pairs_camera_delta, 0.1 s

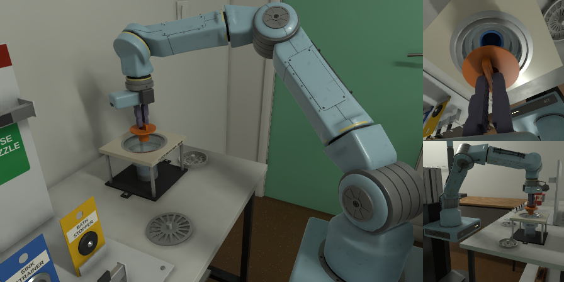R -180 -54 835, 0 90 44, 77 -28 57, 6. Camera 508, 0 -89 -45

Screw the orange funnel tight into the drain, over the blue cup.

position x=+0 y=+21 z=+12 rotation rx=+0.0 ry=+0.1 rz=+0.0 grip=-5
